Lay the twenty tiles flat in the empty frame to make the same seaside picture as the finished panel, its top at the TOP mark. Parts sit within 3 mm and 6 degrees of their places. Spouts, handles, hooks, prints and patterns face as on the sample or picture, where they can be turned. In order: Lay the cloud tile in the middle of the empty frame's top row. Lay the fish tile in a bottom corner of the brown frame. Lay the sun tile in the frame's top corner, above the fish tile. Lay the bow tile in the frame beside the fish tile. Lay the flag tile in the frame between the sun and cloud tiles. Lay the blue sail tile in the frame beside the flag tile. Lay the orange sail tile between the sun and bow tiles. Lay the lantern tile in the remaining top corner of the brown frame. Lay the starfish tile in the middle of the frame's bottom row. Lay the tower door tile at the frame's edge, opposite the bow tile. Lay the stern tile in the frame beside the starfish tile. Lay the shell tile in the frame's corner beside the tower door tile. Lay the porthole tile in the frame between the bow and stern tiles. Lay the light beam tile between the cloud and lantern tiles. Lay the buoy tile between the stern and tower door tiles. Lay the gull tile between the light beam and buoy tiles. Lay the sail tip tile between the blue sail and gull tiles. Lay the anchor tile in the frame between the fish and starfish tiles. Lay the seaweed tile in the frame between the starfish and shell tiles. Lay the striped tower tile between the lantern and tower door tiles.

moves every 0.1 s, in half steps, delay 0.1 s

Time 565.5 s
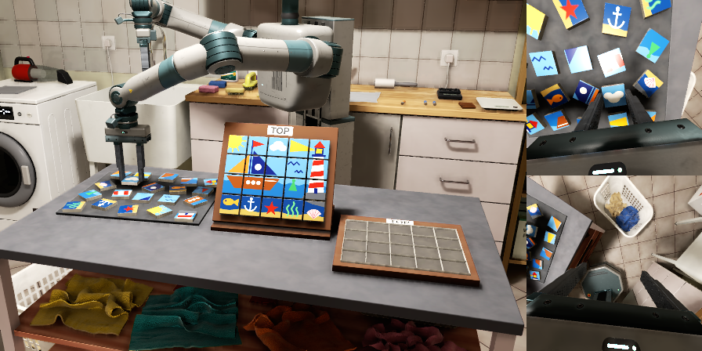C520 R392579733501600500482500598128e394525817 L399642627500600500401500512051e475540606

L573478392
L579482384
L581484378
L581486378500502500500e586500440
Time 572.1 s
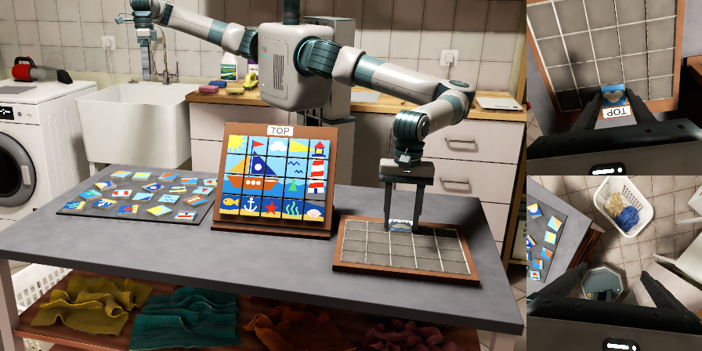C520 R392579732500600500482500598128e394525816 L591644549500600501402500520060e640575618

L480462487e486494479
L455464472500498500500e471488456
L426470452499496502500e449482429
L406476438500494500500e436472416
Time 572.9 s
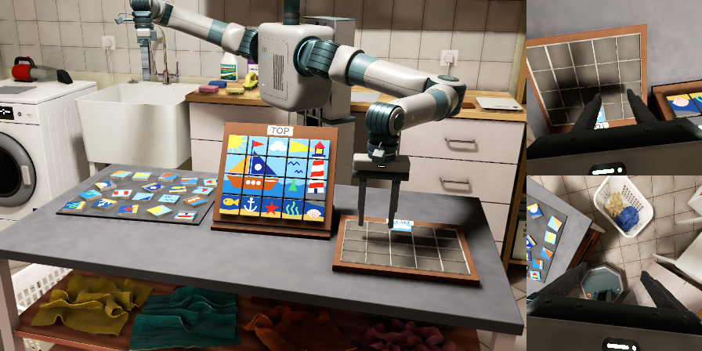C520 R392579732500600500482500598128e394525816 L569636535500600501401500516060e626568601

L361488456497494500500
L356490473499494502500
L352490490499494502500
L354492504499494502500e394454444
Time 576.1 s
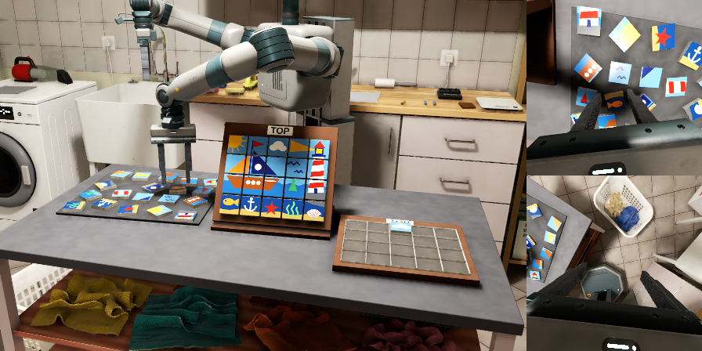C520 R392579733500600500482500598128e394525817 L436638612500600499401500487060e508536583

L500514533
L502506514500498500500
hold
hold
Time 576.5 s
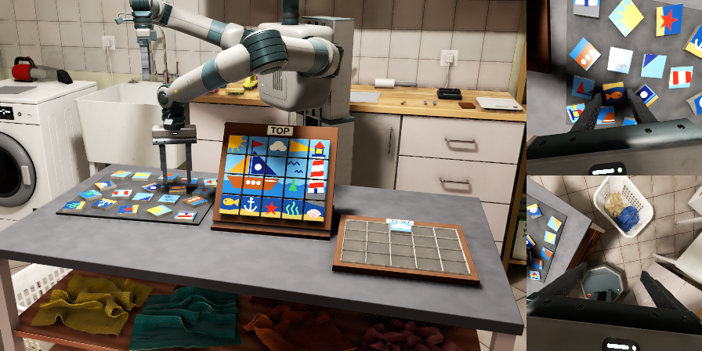C520 R392579733500600500482500598128e394525817 L436641620500600500401500485060e504537584

L502498501
hold
L500504500
L501514498
L501524498
L503528500
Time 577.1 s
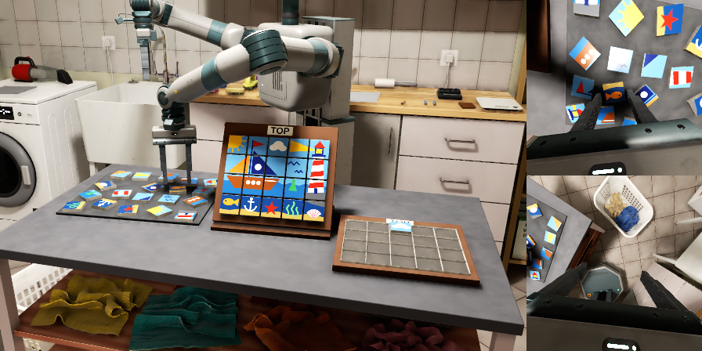C520 R392579733500600500482500598128e394525817 L435642620500600500401500485060e504538585

L503526500
L503520500
L503512500
L502506501
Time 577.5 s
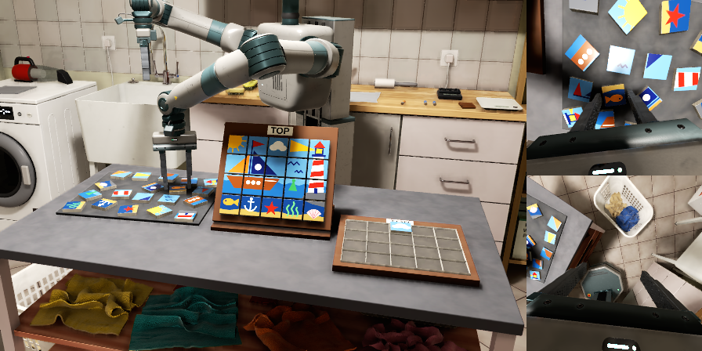C520 R392579733500600500482500598128e394525817 L435646620500600500401500485060e503541585

hold
hold
L503498500500500500484
hold
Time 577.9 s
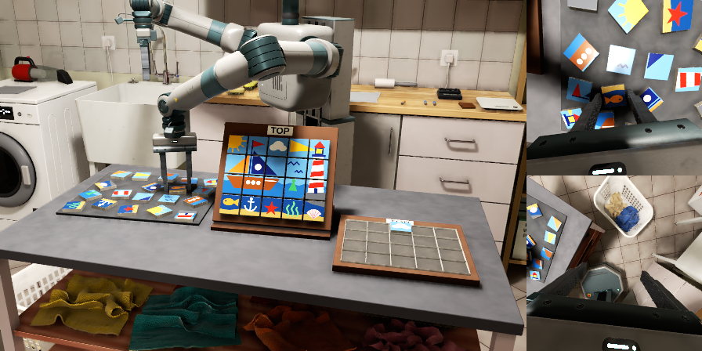C520 R392579733500600500482500598128e394525817 L435647620500600500401500485060e503541585

hold
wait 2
L502498501502500501504
hold
hold
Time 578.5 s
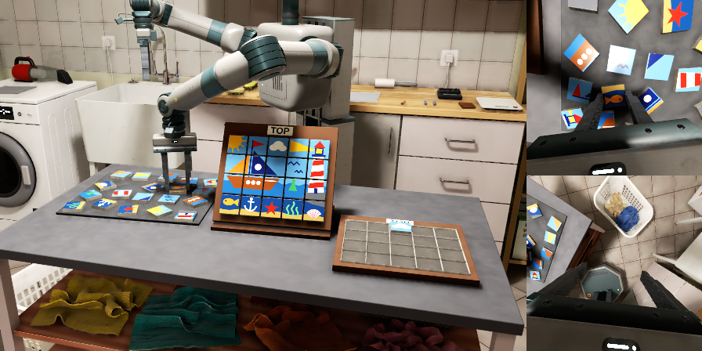C520 R392579733500600500482500598128e394525817 L436647620500600500401500485051e503541585

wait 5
L503500500
hold
hold
L503484500
L504470495
L504458475e517476495
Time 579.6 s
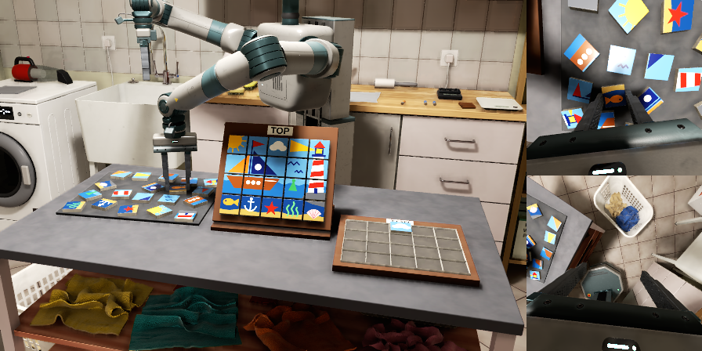C520 R392579733500600500482500598128e394525817 L436647620500600501401500485051e503541584

L508456448500502500500
L511462415500504500500
L516470390498506499500
R503498500 L518478371498508499500
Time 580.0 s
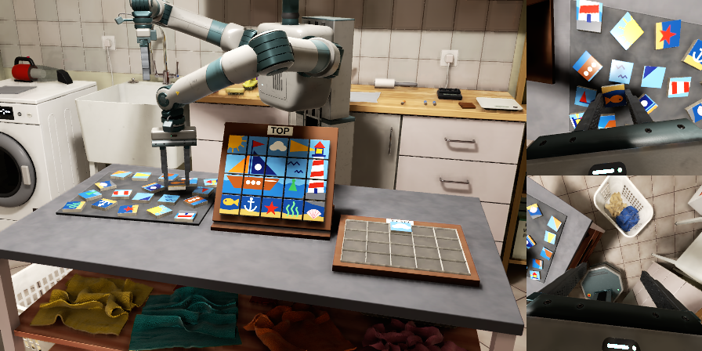C520 R392579733500600500482500598128e394525817 L437640611500600501401500486051e508538582

L519482362500508500500e553506478
L522486357499508502500e549510480
L521486354499508502500e541510484
L521488354497508500500e533514488
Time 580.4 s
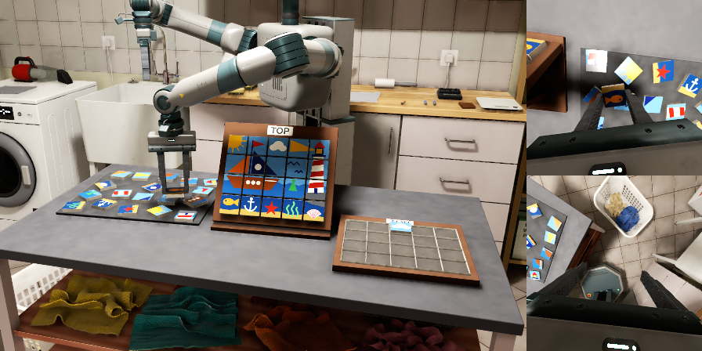C520 R392579733500600500482500598128e394525817 L439638589500600501400500491051e517539578

L523490355498508499500e525516491
L532492357497508500500
L539492360497508500500
L557492367499506502500
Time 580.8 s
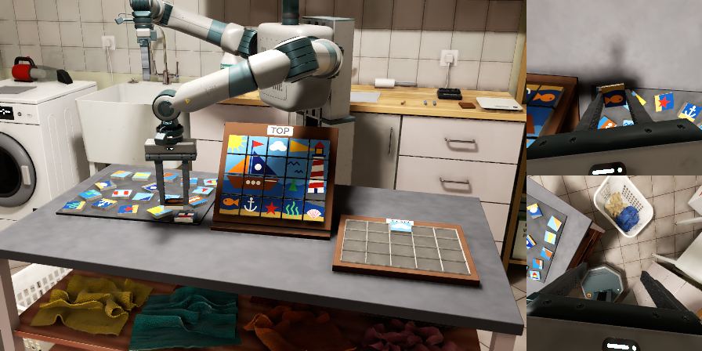C520 R392579733500600500482500598128e394525817 L443636565500600501400500495051e523541576

L575492376500506500500e543516488
L596494392500508500500e560510486
L612494410498508499500e575506485
L625496428497508500500e596506484
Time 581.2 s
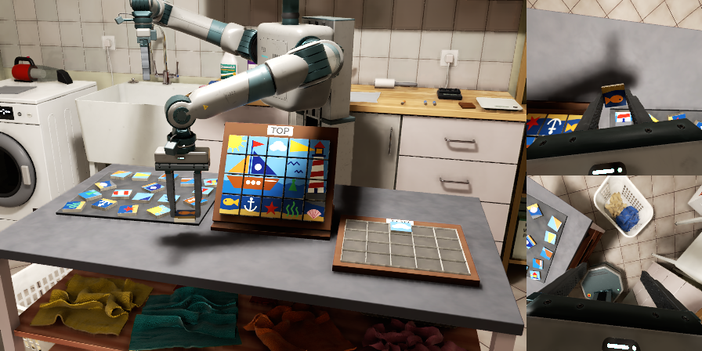C520 R392579733500600500482500598128e394525817 L456636545500600501400500500051e531544574

L634496440498508499500e604508488
L639496450500508500500e609506492
L642496456500508500500
L643498460500506500500
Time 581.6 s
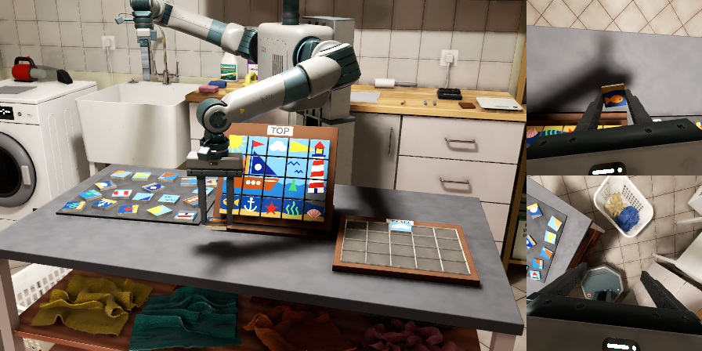C520 R392579733500600500482500598128e394525817 L477635534500600500400500504051e548545572

L644498463498506499500
L644500466501506498500
L643498465501508498500
L643498465501508498500
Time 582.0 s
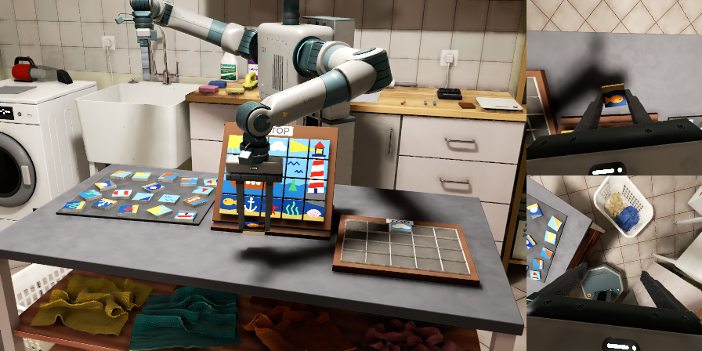C520 R393579733500600500482500598128e394525817 L500636528499600500400499508051e568547572

L644500463498508499500
L644502466498508499500
L644502466498508499500
L643504465500508500500
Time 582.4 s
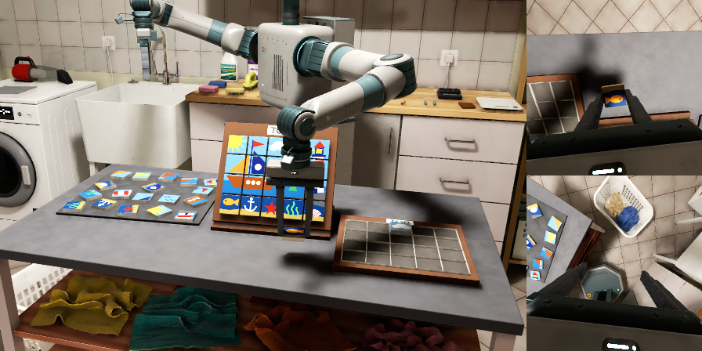C520 R392579732500600500482500598128e394525817 L524636522500600500401500513051e585551576

L640504465500506500500
L629508469500506500500
L611508473498506499500
L585510480498506499500
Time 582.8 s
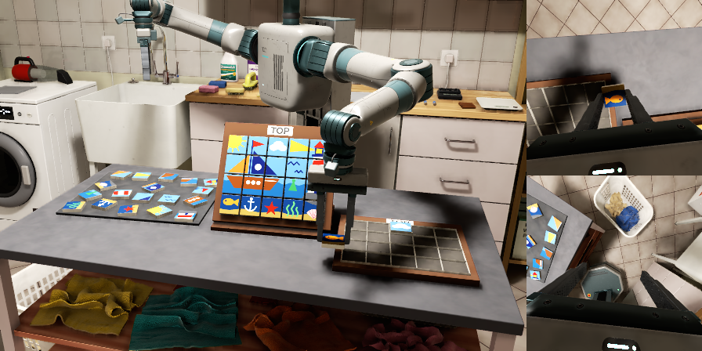C520 R393579732500600500482500598128e394525817 L546638516499600501401499517051e598555581

L558510487498506499500
L533508493
hold
hold
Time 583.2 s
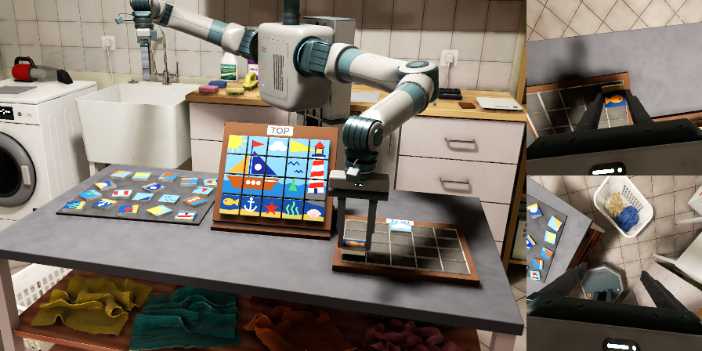C520 R392579732500600500482500598128e394525817 L556640513500600500402500520051e602556583

hold
L500496503
hold
hold
hold
L499494504
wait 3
L500504503
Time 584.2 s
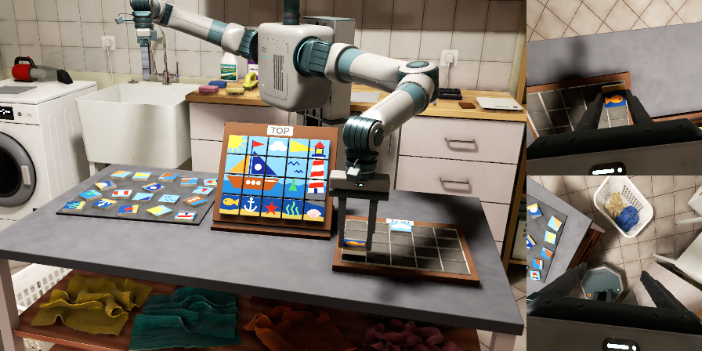C520 R392579732500600500482500598128e394525817 L556639513500600500402500520051e603556583

L499510502
L500516503
L500516503
L500516503
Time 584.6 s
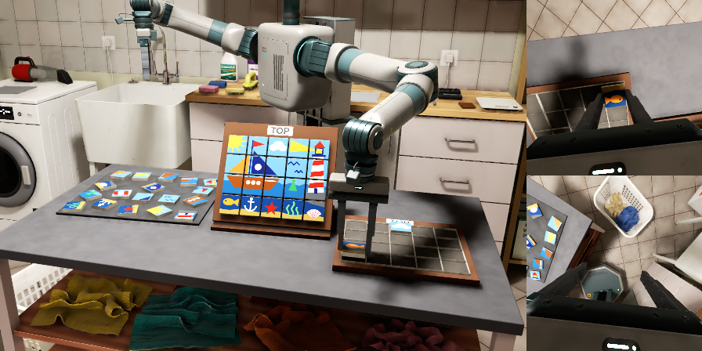C520 R392579732500600500482500598128e394525817 L555642513500600500402500520051e602556583

L500512503
L500508503
L500504503500500500510
L500500503500500500509
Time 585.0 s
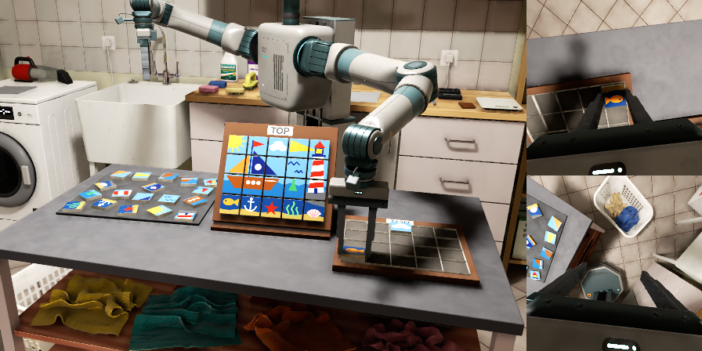C520 R392579732500600500482500598128e394525817 L555644513500600500402500520054e602557583

hold
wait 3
L502484501
L498470503
L477460510500502500500
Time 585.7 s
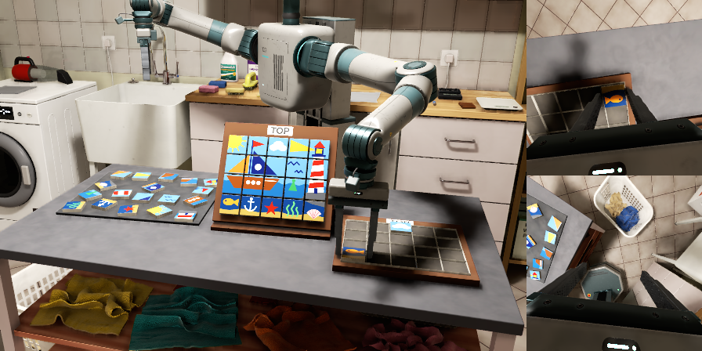C520 R392579732500600500482500598128e394525817 L555644513500600500402500520060e601557582

L452458518500506500500
L419464528500510500500
L394470534500514500500
L377478540500516500500
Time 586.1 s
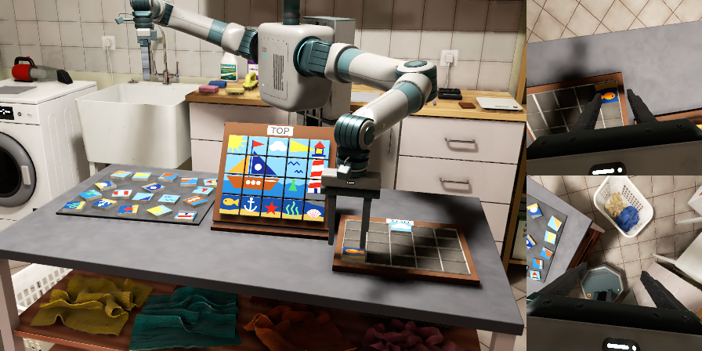C520 R393579733500600500482500598128e394525817 L549638515500600500402500522060e600556582

L368482544500516500500
L364486546500516500500e423476472
L363488547500516500500e413470472
L362490546500516500500e405472471
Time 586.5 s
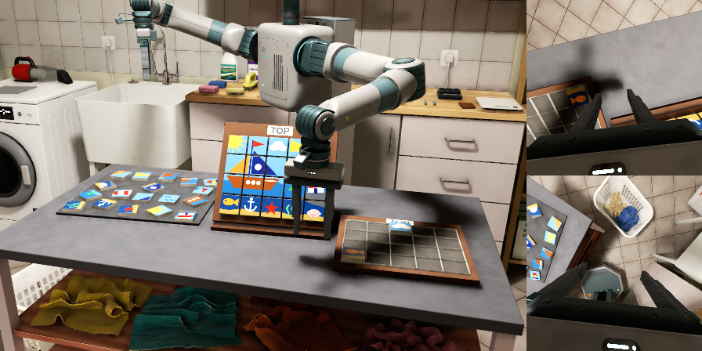C520 R392579732500600500482500598128e394525817 L528635521500600500405500531060e591553578

L362490546500516500500e405478476
L362492546502516501500e398482478
L362494546502516501500e392482481
L361496543500516503500e386486484
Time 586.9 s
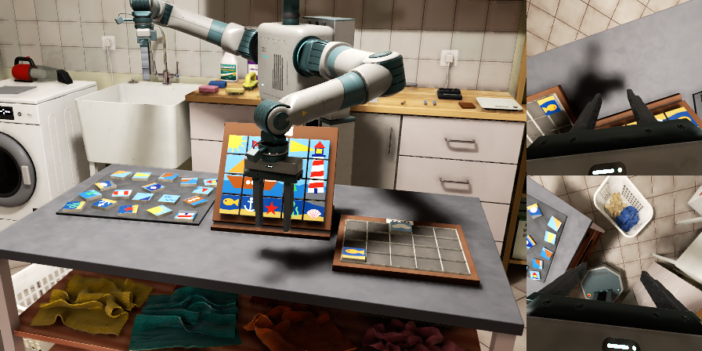C520 R392579732500600500482500598128e394525817 L506634529501600500408501539060e576549574

L361496543499516502500e383484489
L362496546499516502500
L363496550500516500500
L366498557500516500500
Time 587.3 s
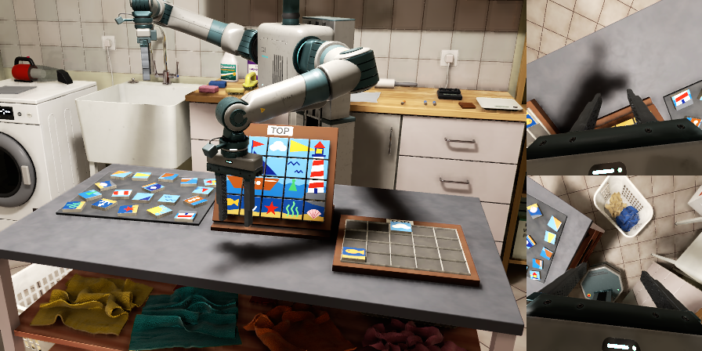C520 R392579732500600500482500598128e394525817 L483634535500600500412500547060e558546571

L368500564500516500500
L373502573499516502500e388498513
L380504581499516502500e392498517
L390504591499516502500e398498519
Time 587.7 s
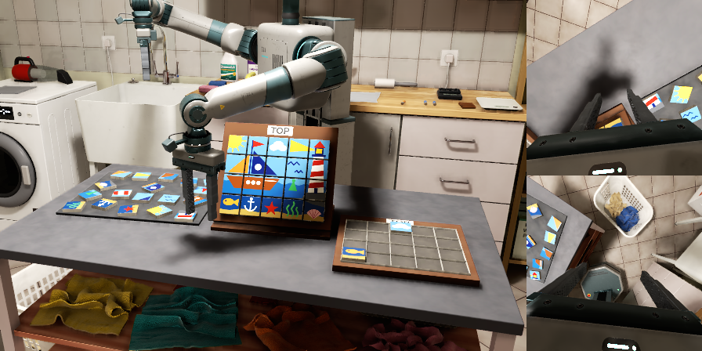C520 R392579733500600500482500598128e394525817 L461634545501600500417500555060e539546572

L397506602500518503500e407498521
L405510611502516501500
L414514613502516501500
L424516606500516500500
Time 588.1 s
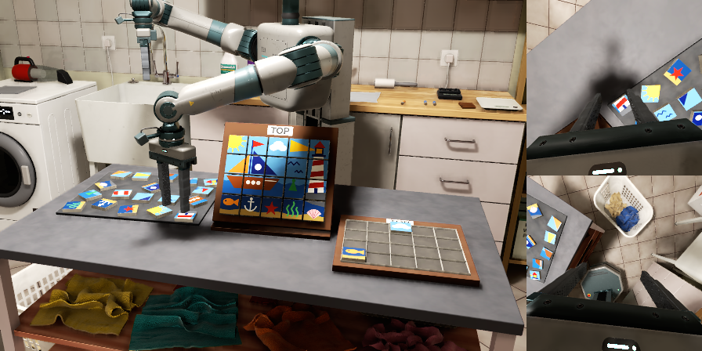C520 R392579733500600500482500598128e394525817 L443636560500600500422500563060e524545576

L437518590500516500500
L454520568499514502500
L468520546502512501500e462510516
L485516526
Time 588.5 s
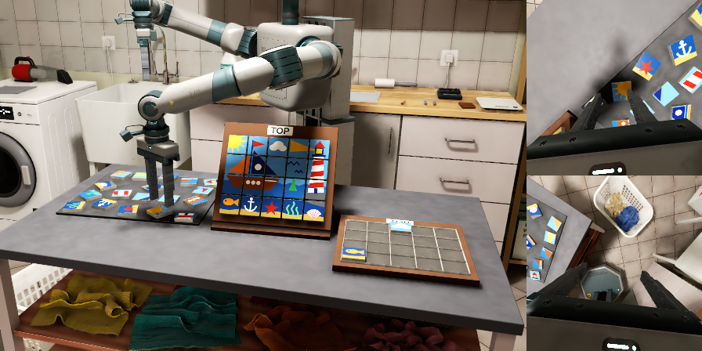C520 R392579733500600500482500598128e394525817 L431639576501600500428501569060e513547579

hold
hold
hold
hold
hold
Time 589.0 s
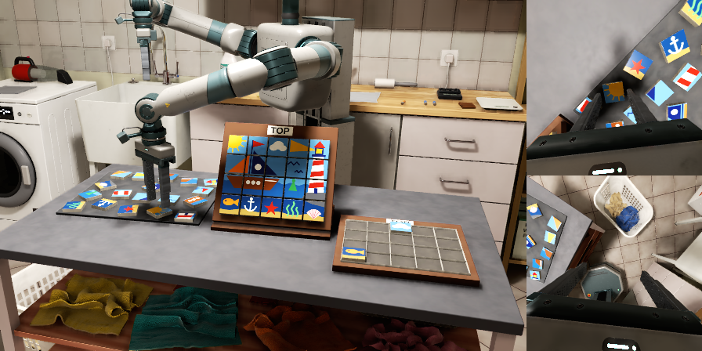C520 R392579733500600500482500598128e394525817 L429641579500600501430500572060e510547580

hold
L503498500
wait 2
L504510501
L504520501
L504528501
L503526500499498502500
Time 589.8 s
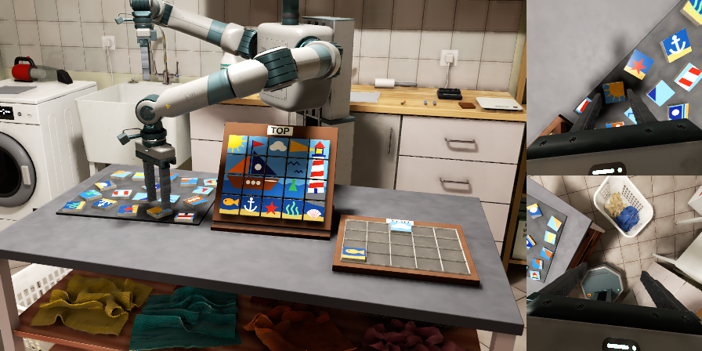C520 R392579733500600500482500598128e394525817 L430643579500600501430500572060e511548580

L503522500
L502516501
L502510501500500500500
hold
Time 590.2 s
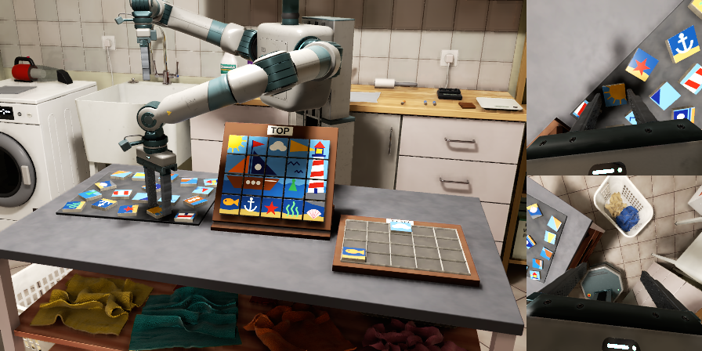C520 R392579733500600500482500598128e394525817 L430647579500600500430500571060e511550580

hold
L502498501500500500484
hold
hold
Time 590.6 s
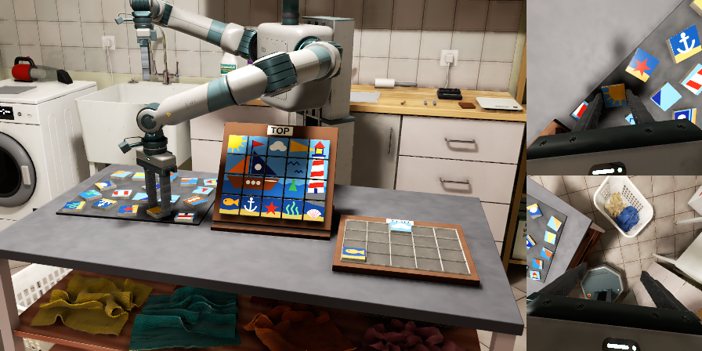C520 R392579733500600500482500598128e394525817 L430648579500600501430500571051e510551580

hold
hold
L503496500500500500504
hold
hold
L502498501
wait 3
L502482501
L504466498
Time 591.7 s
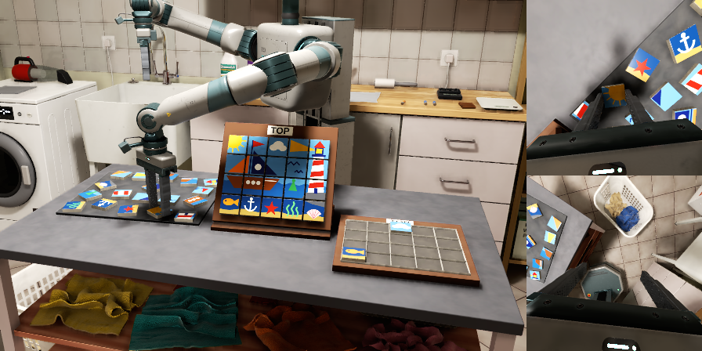C520 R392579733500600500482500598128e394525817 L430647578500600501430500571051e510551580

L516456480500504500500
L532456456500510500500
L550464427500516500500e541490484
L561470403500518500500e549490483
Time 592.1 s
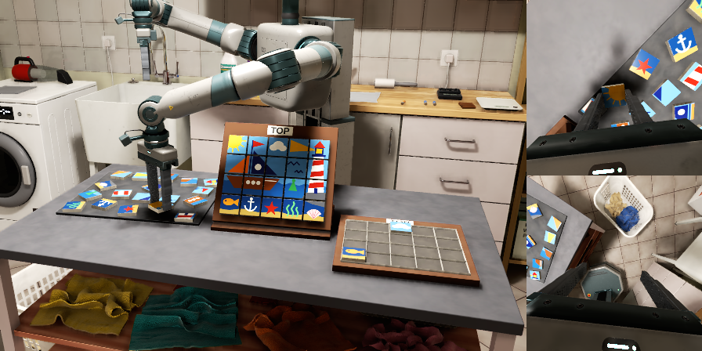C520 R392579733500600500482500598128e394525817 L432641575500600500432500573051e513548579

L571478388500520500500e552496483
L577482380500522500500e556504483
L589484381498522499500e559506483
L596486388498522499500e564508484
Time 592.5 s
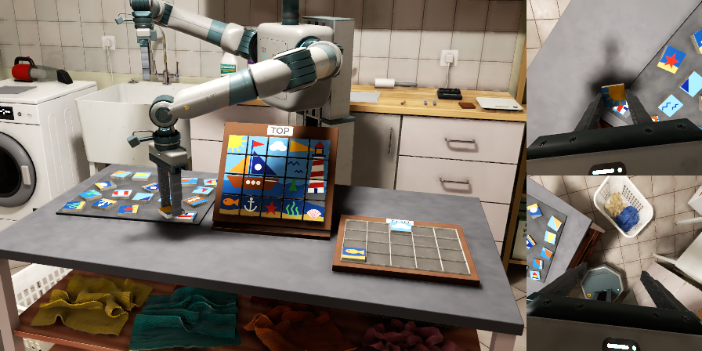C520 R392579733500600500482500598128e394525817 L443638557500600501441499581051e522547576

L608488399497522500500e575506483
L621490412500524500500e586506484
L631490428500524500500e596506484
L638490441500522500500e608504489
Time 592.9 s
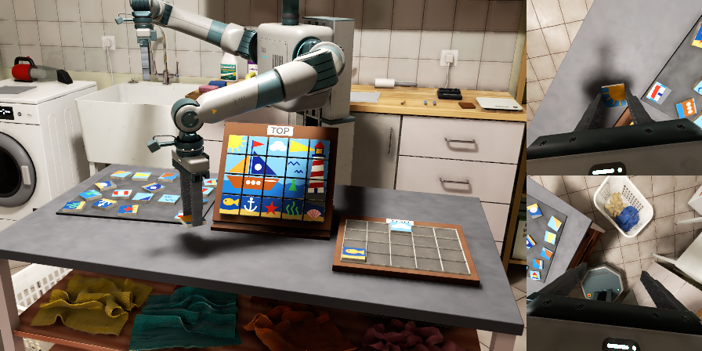C520 R392579733500600500482500598128e394525817 L461636540500600501452499588051e535548573

L641492454498522499500e616500495
L647492463498522499500
L648494474500522500500
L649494480500522500500
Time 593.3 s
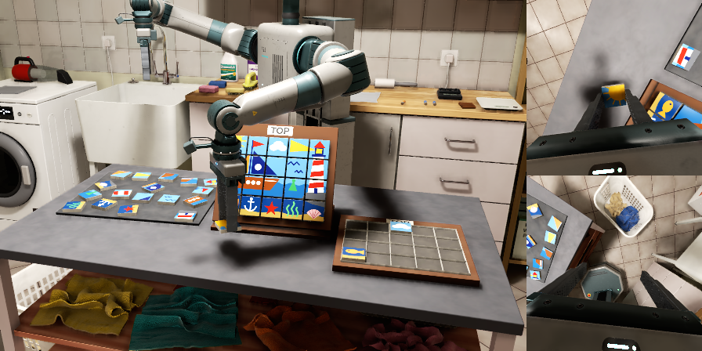C520 R392579733500600500482500598128e394525817 L484635532500600500464500593051e555548571

L650496484500522500500
L649496485501524498500
L650496484501522498500
L649496483501522498500
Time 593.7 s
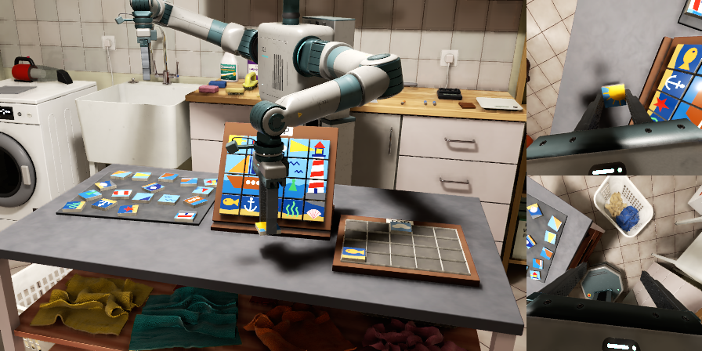C520 R393579733500600500482500598128e394525817 L509635528500600500476500597051e577551574

L650498481500522500500
L650498481500522500500
L651498487498522499500
L648500500498522499500
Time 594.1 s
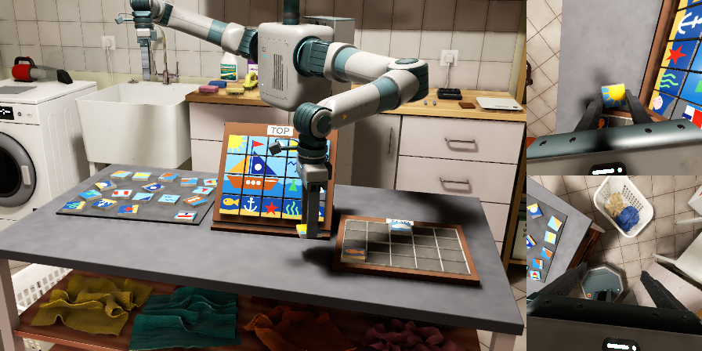C520 R392579732500600500482500598128e394525817 L533635525500600501489499599051e595554579

L640500526498524499500e604532559
L629502559500524500500e609542571
L602504593500522500500
L575506618501522498500
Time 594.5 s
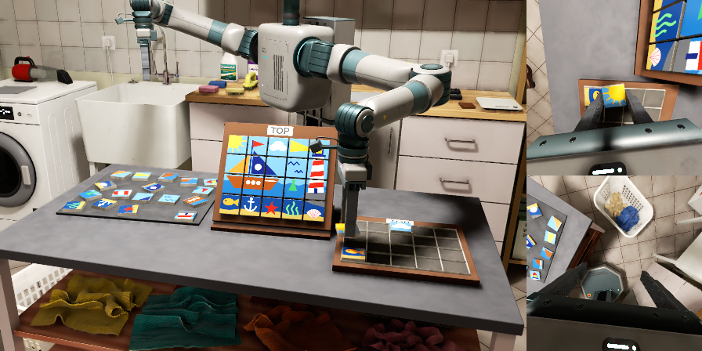C520 R392579732500600500482500598128e394526817 L556636529500600500502500600051e612559589

L547510624501522498500
L528510614501522498500
L513512590503518500500
L505512565503516500500
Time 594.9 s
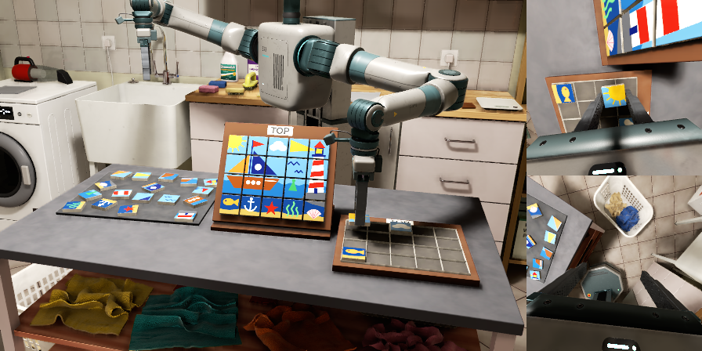C520 R392579733500600500482500598128e394525817 L564638548500600499514501599051e628565602

L502510540e515512517
Le507510508
hold
hold
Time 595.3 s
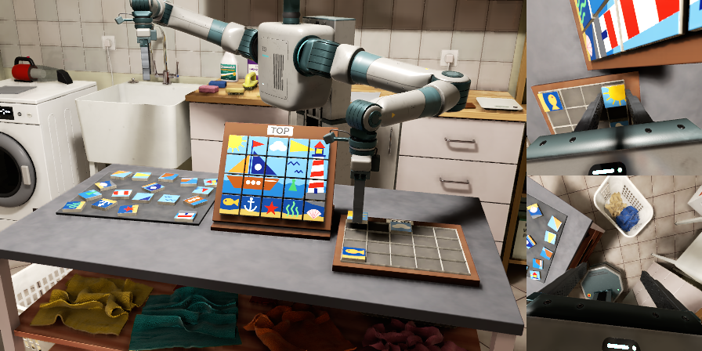C520 R392579732500600500482500598128e394525816 L564640554500600500520500598051e631566606

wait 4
L499496502
hold
hold
hold
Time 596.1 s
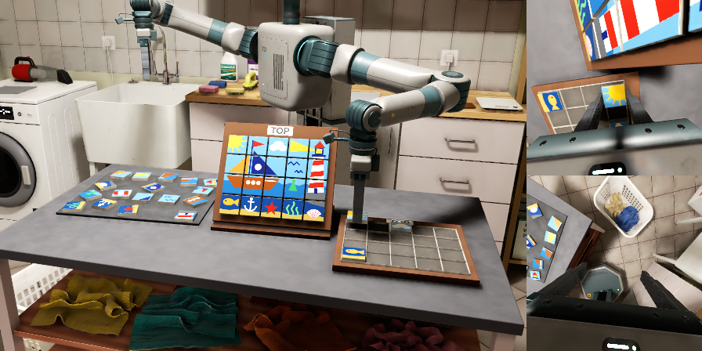C520 R392579732500600500482500598128e394525816 L564639554501600501520499598051e631566605

L500504503
L499512504
L499518504
L500518503
L500516503499500502500
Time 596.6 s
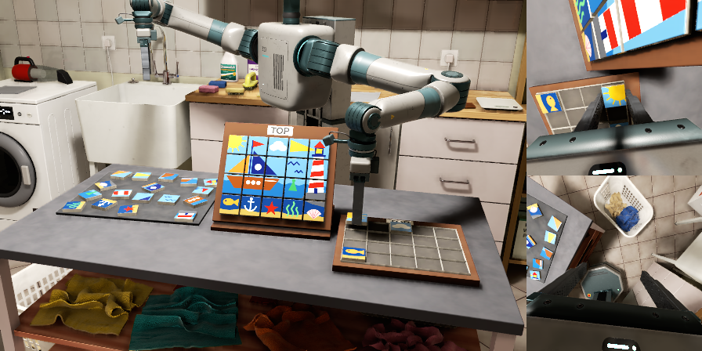C520 R392579732500600500482500598128e394525816 L564641555501600501520499598051e631566605

L500512503
L500508503
L500504503500500500510
L502502501500500500509
